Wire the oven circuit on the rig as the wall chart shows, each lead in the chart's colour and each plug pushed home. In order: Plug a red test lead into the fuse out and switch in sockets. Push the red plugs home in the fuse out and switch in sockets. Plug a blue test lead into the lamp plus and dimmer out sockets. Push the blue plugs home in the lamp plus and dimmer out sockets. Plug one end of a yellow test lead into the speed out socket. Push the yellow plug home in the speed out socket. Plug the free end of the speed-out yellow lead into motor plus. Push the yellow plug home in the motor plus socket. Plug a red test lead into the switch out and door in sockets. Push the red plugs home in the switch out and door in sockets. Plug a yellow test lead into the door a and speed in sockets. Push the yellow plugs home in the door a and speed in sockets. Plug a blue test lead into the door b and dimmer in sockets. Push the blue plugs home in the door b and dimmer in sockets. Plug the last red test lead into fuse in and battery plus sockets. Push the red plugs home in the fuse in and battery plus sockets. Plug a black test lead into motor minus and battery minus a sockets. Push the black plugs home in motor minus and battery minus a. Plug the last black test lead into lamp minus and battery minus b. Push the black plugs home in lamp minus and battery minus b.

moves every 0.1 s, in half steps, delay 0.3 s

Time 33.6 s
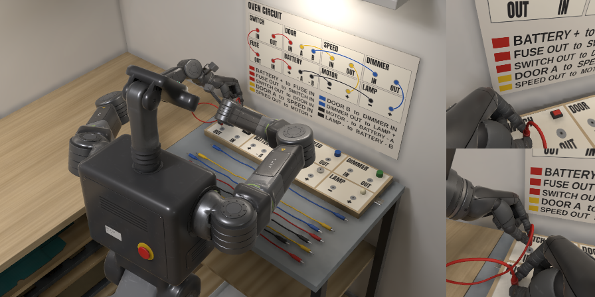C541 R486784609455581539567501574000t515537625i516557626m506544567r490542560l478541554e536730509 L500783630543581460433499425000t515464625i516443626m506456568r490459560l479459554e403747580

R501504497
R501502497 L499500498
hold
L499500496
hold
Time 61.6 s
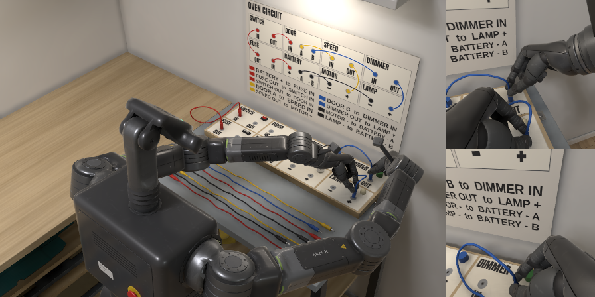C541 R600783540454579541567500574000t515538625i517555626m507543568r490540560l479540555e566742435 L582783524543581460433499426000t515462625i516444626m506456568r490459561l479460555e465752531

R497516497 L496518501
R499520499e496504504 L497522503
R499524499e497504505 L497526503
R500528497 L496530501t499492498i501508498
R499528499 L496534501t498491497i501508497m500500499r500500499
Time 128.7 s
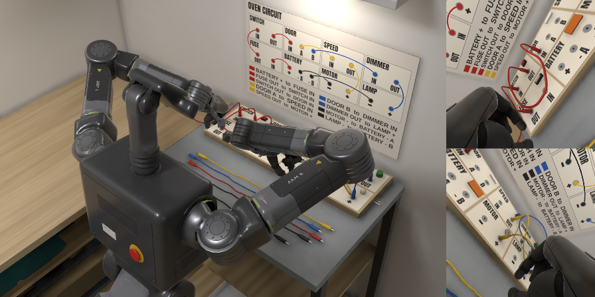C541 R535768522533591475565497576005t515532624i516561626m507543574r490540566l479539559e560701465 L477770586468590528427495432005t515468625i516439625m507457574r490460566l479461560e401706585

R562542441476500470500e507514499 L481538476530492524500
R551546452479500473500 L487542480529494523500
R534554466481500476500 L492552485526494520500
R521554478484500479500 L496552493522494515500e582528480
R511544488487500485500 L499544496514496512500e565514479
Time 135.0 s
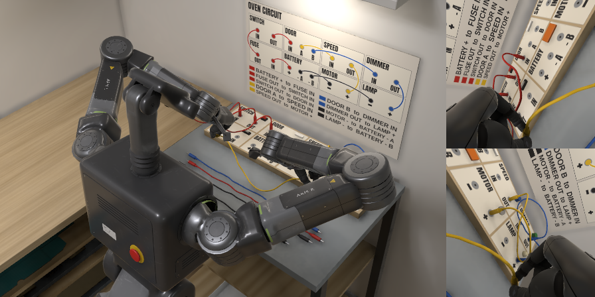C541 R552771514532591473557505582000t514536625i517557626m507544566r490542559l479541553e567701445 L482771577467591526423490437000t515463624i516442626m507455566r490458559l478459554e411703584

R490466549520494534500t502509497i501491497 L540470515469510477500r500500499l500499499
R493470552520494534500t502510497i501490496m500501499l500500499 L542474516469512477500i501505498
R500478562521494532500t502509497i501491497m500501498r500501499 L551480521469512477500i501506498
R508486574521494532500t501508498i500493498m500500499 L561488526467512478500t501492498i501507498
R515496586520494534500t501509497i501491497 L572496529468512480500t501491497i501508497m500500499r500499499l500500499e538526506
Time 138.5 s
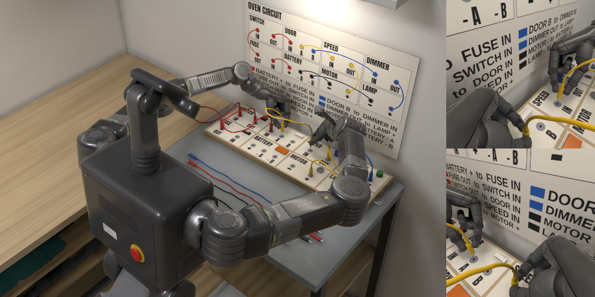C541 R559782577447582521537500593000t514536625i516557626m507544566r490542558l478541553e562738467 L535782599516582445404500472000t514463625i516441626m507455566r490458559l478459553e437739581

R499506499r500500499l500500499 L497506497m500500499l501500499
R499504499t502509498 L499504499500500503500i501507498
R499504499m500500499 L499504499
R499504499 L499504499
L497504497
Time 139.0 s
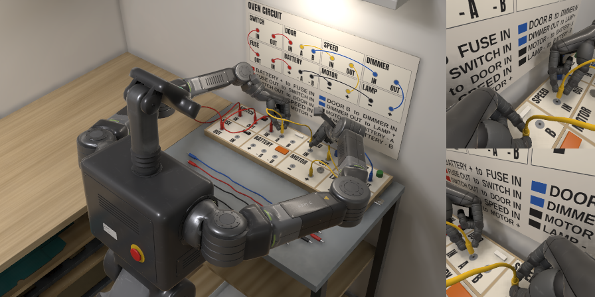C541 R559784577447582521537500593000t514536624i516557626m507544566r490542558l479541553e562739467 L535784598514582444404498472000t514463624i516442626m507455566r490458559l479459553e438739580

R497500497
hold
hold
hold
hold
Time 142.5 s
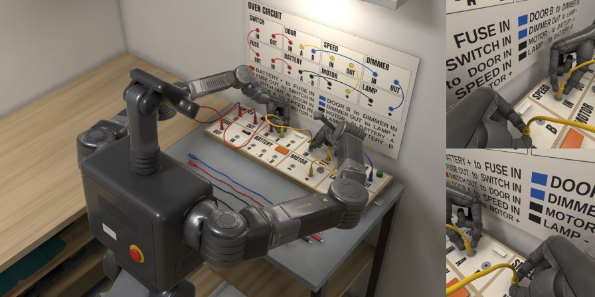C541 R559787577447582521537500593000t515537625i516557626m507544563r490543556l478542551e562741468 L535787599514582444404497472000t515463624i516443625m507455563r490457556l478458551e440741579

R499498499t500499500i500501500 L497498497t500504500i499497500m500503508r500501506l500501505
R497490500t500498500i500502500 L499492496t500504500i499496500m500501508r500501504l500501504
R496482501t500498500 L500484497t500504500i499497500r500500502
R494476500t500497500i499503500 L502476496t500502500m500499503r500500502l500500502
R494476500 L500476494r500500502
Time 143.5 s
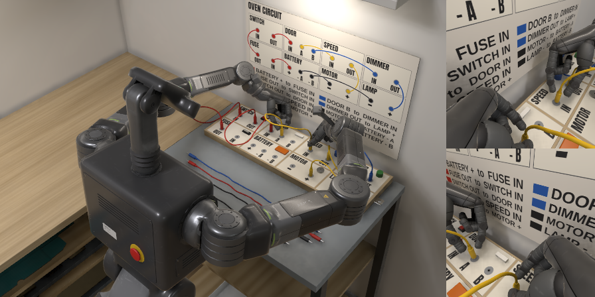C541 R558783578447582521537500593006t515532625i515561626m507544564r490542557l478542551e562738467 L536783598513582444404497472005t515468624i515438625m507457574r490459564l478460558e439738580

Rm500500502r500500502l501499502
Rr500500502l500500502
Rt500501500i500499500m500500505r500499504l500500503 Lt500499500i500502500
R497498497t500504500i500496500 Lt500496500i501505500
Rt500504500 L499498496
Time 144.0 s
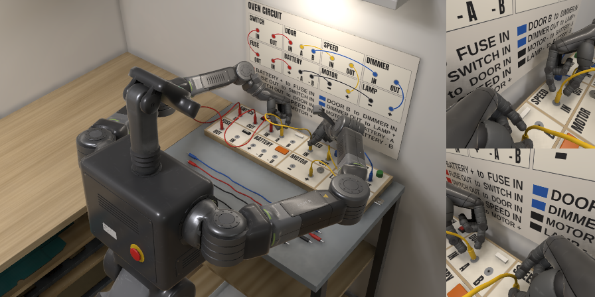C541 R559783578447582521537500593005t515533624i515561625m506543569r490541562l479539557e562738468 L536783598513582444404497472004t515467624i515439625m507457574r490460566l479461560e439738580

R497498497t500504500i500496500 Lt500496500i501505500
Rt500504500i500496500 Lt500496500i500505500
Rt500504500i500496500 Lt500499499i500502499
Rt500501499i500499499 Lt501495498i501506497m500500498r500500498l500499498
Rt501504498i501496498m500500498r500501498l501500498 Lm500500497r500500497l501500497
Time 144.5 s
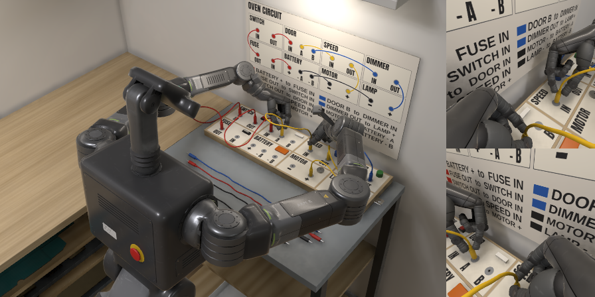C541 R558783578447582521537500593000t515537624i516557625m506543574r490540566l478539560e562738467 L536783598513582444404497472000t515464624i516444626m507457574r490460566l479461560e439738580

Rt501507498i501493498m500500497r500500497l501500497 Lt501493498m500500497l501499497
Rm500500497r500500497 Lt500494499m500500497r500500497l501499497
Rm500500497r500500497l500500497 Lm500500497r500500497
Rm500500497 Lm500500497l500500498
Rm500500497r500501498l500501498 Lm500500497r500499498l500499498
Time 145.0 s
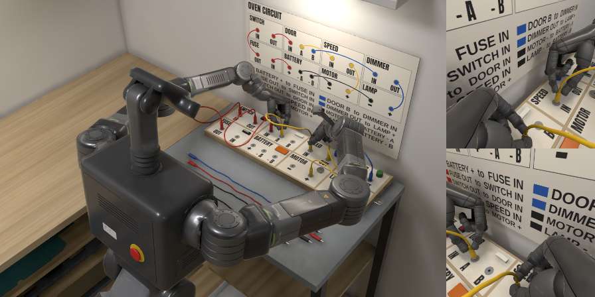C541 R558783578447582521537500593000t515538624i516556625m506543572r490540564l479539558e562738467 L536783598513582444404497472000t515463624i516445625m507457571r490460563l479461557e439738580

R497500497r500501498
R499506496m500501498l500501499 L499504499
R499510496r499501498l500501499 L499510499
R500514497 L499514499
R500518497 L497516500
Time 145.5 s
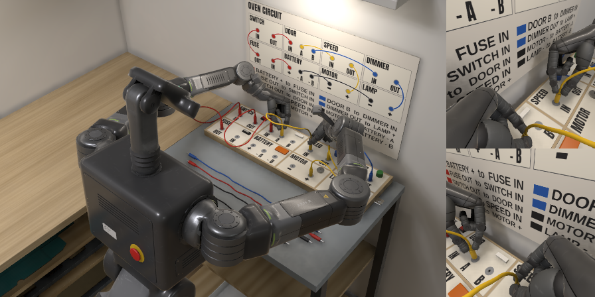C541 R558783577447582521537500593000t515538625i516555626m506543568r490541560l479540555e562738467 L536783598513582444404497472000t515463624i516445625m507456567r490459559l479459553e439738580

R500522497 L497520500
R500524497 L497524500
R500528497 L497528500
R500530497 L496530501
hold
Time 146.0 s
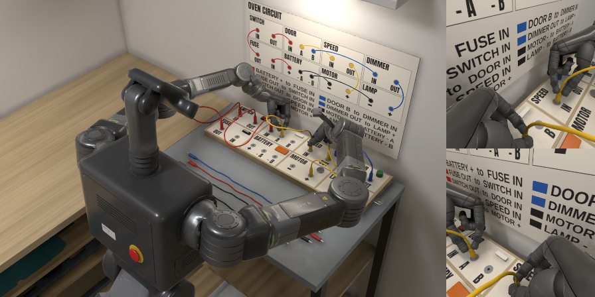C541 R558784577447582522538499593000t517538625i516555626m506544567r490542559l478541554e562739467 L536784598514582444404498472000t517463625i517446625m507456567r490459559l479459553e440739579

hold
hold
hold
hold
hold
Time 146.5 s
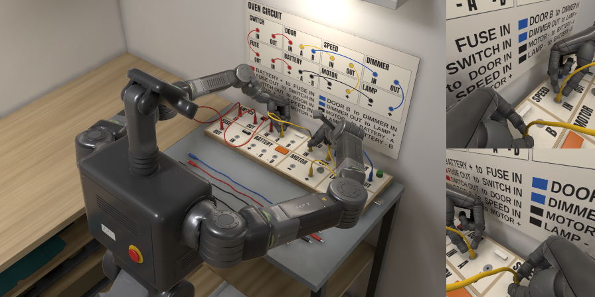C541 R559786577447582522538499593000t518538625i516555625m506544567r490542559l478541554e561740468 L536786599514582444404498472000t518464625i517446625m507456567r490459559l479459553e441740578

hold
R499518496t498505499i500496499 L497518497t498496499i500503500
R499514496t499501500i500499500 L497514497t500499500i500501500
R500508497t500499500i500501500 L497508500t500501500i500499500
R503500497t500499500i500501500 L496500501t500501500
R510490493t500498500i500502500 L494492508t500502500i500497500
R515480487499500499500t499498500i500502500 L488480514t499502500i500498500
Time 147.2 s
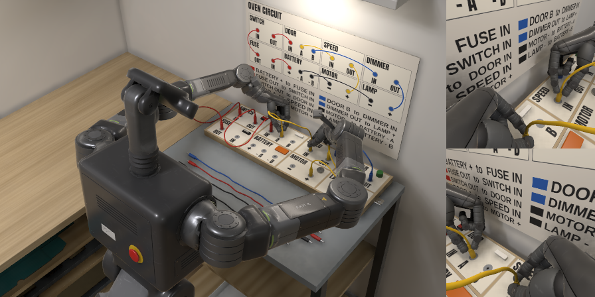C541 R559786577447582522538499593000t517537625i516555626m506544567r490542559l478541554e561740468 L536786599514582444404498472000t518464625i517446625m507457567r490459559l479459553e441740578

R507466472497500494500t499497499i500504499 L478466506506498503500
R489460458495502491500t498498500i499504500m500500502r500500502l500500502e525456462 L465458488510496505500t498501499i499498500m500500502r500500502l500501502
R470454446494502487500t498499500m500498504r500500503e528442450 L452454468514496506500i499497500r500502503l500502503
R456454440492504485500t498500500m500499504r500500504e524436449 L444454450515496508500t498500500m500500502r500502503l500502503e411450529
R451452437490504482500m500499504l500500502 L441452440518496511500m500500502r500501503l500501503
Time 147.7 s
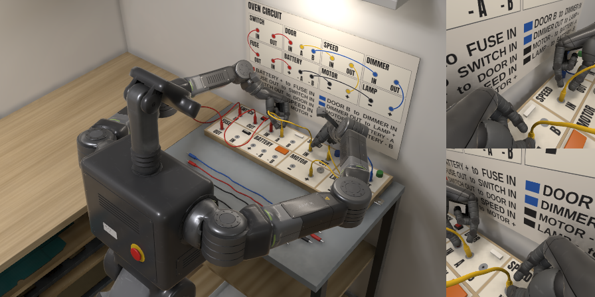C541 R561783575448583520537501593003t518534625i516558625m506544567r490542559l478541554e563738465 L534783601513583445404496472002t518467625i517443625m507457567r490459559l479459553e439737580

R450456432484504479500r500500502 L437456439521494514500t499500500m500500502
R457460431483506475500m500500502r500500502 L436460447525492515500m500500502
R467470433482506471500m500501502l500500501 L437470457529492517500m500500502r500500502l500500502
R476476435480506469500 L439476466530492519500m500500502e463440495
R481480437478508469500r500499501l501499501 L441480470532490520500m499500502r499499501
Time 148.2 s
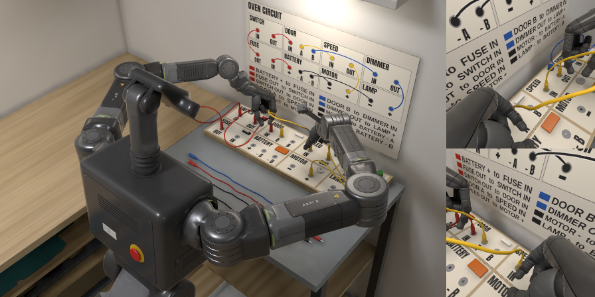C541 R552772560461591515541503591004t516533625i516561626m506543572r490541563l478541557e569721452 L520772590508591459406493467004t516467625i516440625m507457570r491461564l479461558e416724587

R482480438479508468500 L442480472534490520500m499500502
R482484438478506466500r500499501e487450504 L442482472534490520500m500500502e495476494
R485488438478506466500l500499501e485452508 L442486474534490520500r500500501e492464491
R489496440478508466500e485460513 L440496479533490522500e499460490
R492506440479508468500e486468518 L441506483533490522500e502466490
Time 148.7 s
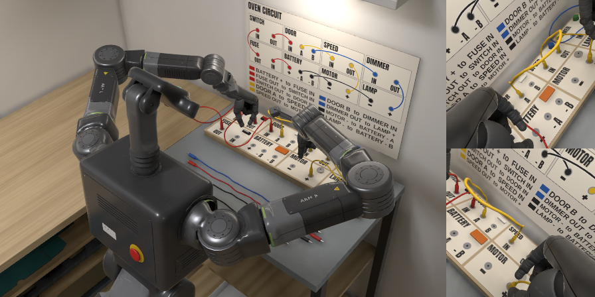C541 R546766543488599501548505587005t516533625i516561626m506544574r490541565l478540558e568708447 L504766583495599486411490456004t515468624i516440625m506457573r490460566l478461560e405710586

R497516440479508468500 L443516487533490522500e507482496
R502522442476508468500l501500500 L442520490533490522500e511486498
R502524442476506468500 L441524491533490522500e521490497
R502524442479506468500 L442526493534490520500e527488497
R500526441480508466500 L442526493534490520500
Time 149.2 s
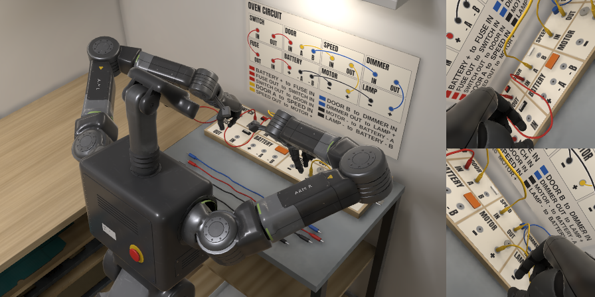C541 R545766527516597483556505583005t516533625i516561626m506544574r490540566l478539559e565698449 L488766579478597514417489445004t515468624i516440625m507457574r490460566l478461560e404703584

R502526439479508468500 L444524491533490522500
R503526441479508468500 L444526491533490522500
R504532445479508468500 L448532493532490520500
R502540455480508469500 L455538495530490519500
R503548468482506471500 L466548498529492517500
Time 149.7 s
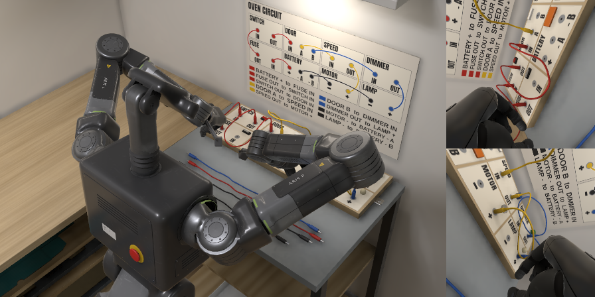C541 R547772511541584464562503578005t516533625i516561626m506544574r490540566l479539559e561696458 L473772579460583538424494435004t515468624i516440625m507457574r490460566l478461560e411700583

R504554480484504474500e474542569 L480554502528492516500
R503550489487504480500 L490550501522494512500e567542494
R502536493491504487500 L496536498514496509500e551528491
R499520496496502493500 L497520497507498505500e527518494
hold
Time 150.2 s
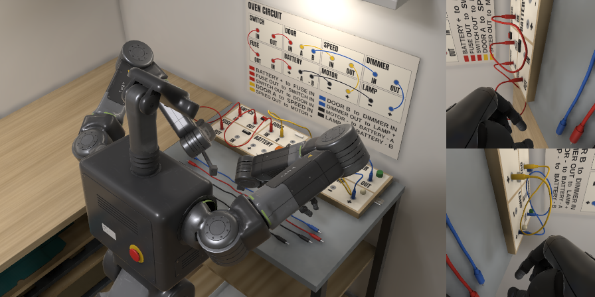C541 R549783501558564449567499574005t516533625i516561626m506544574r490540566l479539559e556703473 L462783579445563554430501428004t515468624i516440625m507457574r490460566l478461560e427708583

hold
hold
hold
hold
hold
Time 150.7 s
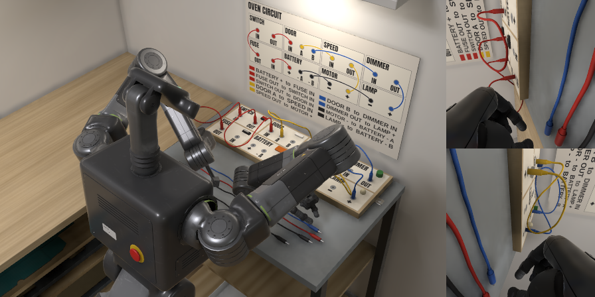C541 R549788500561557446568497573005t516533625i516561626m506544574r490540566l479539559e554708479 L461788579441557557432503427004t515468624i516440625m507457574r490460566l478461560e433712582

L500498500
hold
L500498500
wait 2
R500500497
R501504499500502500500 L499502499
R501512499 L500510500501498501500
R500522500500502500500 L500520500
R500530500500502500500 L499528499501498499500
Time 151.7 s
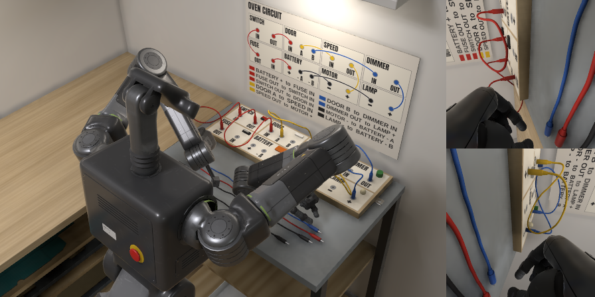C541 R549788500561558446568497573005t516533625i516561626m506544574r490540566l479539559e554708479 L462788579441558557432502427004t515468624i516440625m507457574r490460566l478461560e433712582

R501532499 L499530499501498499500
R501528499 L499530499
R500522500500500500500 L500522497
R499516499 L500516497
R499508499
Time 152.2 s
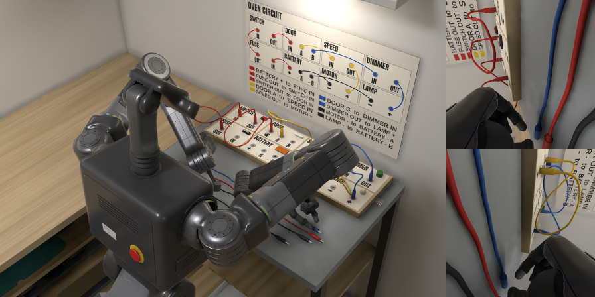C541 R550794500560557444569498572005t516533625i516561626m506544574r490540566l479539559e554713480 L461794579440557556433503426004t515468624i516440625m507457574r490460566l478461560e435717582

R500504497 L499504499
hold
hold
hold
Rt502499500 Li499499501
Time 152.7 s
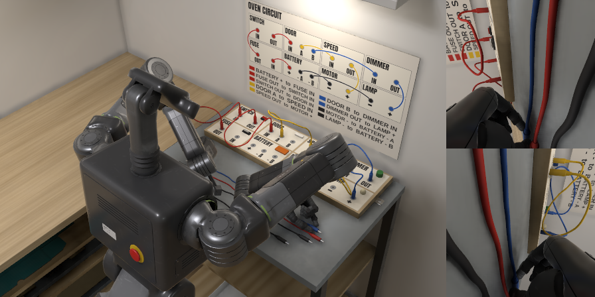C541 R550798500560557444569498572004t514533625i515561626m506544574r490540566l479539559e554716481 L462797579440557556433503426004t514467624i516440625m507457574r490460566l478461560e437720582

hold
L499500499
Lt502501501
Rt503499500
hold
hold
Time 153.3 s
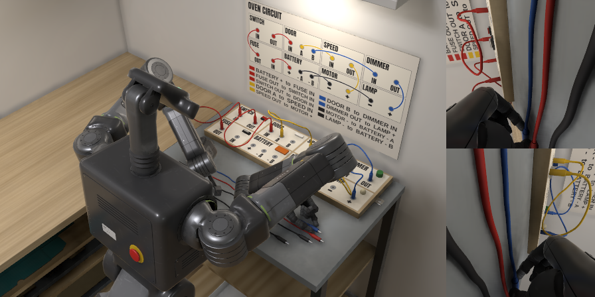C541 R550798500560557444569497572005t514533624i515561626m506544574r490540566l479539559e554716481 L462798579440557556433503426004t514467624i515439626m507457574r490460566l478461560e437720582

Rt502504500i501495500 Lt502495500i501506500
Rt501504500 Lt501494500
Rt501505500i501494500 Li501508499
R500502497t501505500i501492499 Lt501497499
Rt501500500i501493499 Lt502494498i502510497m500500499r500500499l501500499
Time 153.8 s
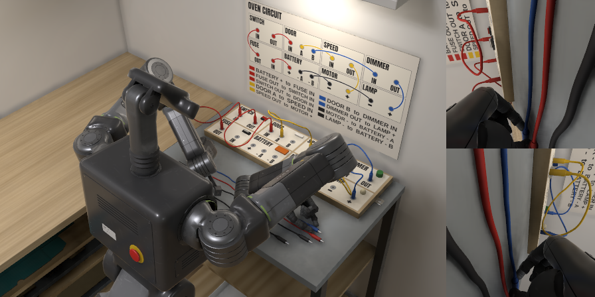C541 R550798500560557444569497572005t514533624i515561626m506544574r490540566l479539559e554716481 L462798579440557556433503426003t514466625i515439626m507457574r490460566l478461560e437720582

Rt501504498i501492497m500500499r500500499 Lt502490496i502513495m500500497r500500497l501500497
Rt502509497i502488496m500500497r500500497l500500497 Li502512496
Ri502489496l501500497 Lt501490497i502512496m500500497r500500497l501500497
Ri502488496m500500497r500500497 Lm500500497r500500497l501499497
Rt501508498m500500497r500500497l501501498 Lm500500497r500500497
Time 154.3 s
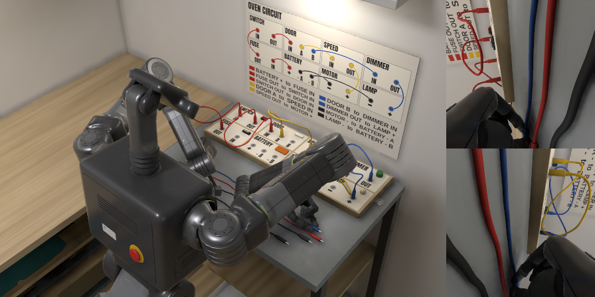C541 R550798500560557445569497572001t514535624i516558627m506544574r490540566l479539559e554716482 L462798580440557557433503426000t514463625i516442626m507457573r490460565l479461559e437720582

Rm500500497l500500498
Rm500500497r500500497l500500498 Lm500500497r500499497l500500498
Rm500500497r500501497l500500498
hold
R497496497m500500497r500501497l500501498 L500496497t502490497m500500497r500499498l500499498
R497488497 L500488497497500500500
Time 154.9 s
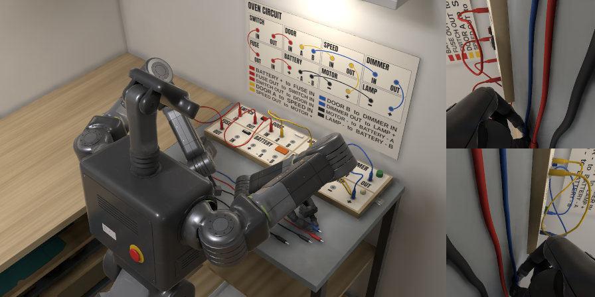C541 R550798500560557445569497572000t515537624i516558626m507544568r490540561l479540554e554716482 L462798580440557557433503426000t514463624i516442626m507456568r490460560l479460554e437720582

R496470501503500506500t501507498i502490497m500500497r500501498 L503470494493502495500t502492498i502511497e486468502
R491452505508498512500t501504499i501493498m500501499r500502500l500501500 L506450492488504492500t501494499i501508498m500499499r499498500l500499500
R487436506513496520500i501494498m500500501r500501501l500500501e518436454 L511434488481506488500i501507498m500499501r499499501l500500502
R485428508517494528500m500500503r500500502l501500502 L512426486472508484500m500500503r500500502
R489426512518492529500r500499502l501499502 L518426487470510481500t501493498r500501502l501501502
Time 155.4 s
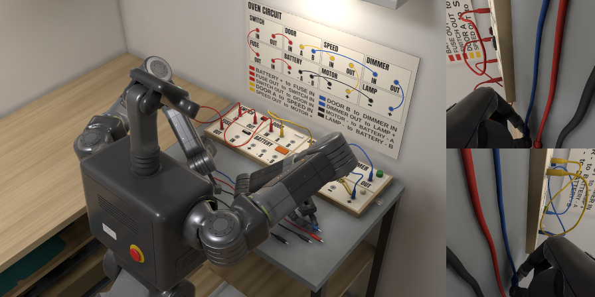C541 R549795500559558445569498572000t515536624i516557626m507544564r490541557l478541552e554714480 L462795579441558556433502426000t515463625i516443626m507456564r490459557l479459551e435718582

R498430515520492531500 L523430487468510480500
R510442520521492532500 L534440490467510481500
R523452522520494534500m500499501r500500501l500500501 L544450495467510481500e435476500
R534460526520494534500 L554456497468512480500e452484498
R538464527521492532500 L557460497467512478500
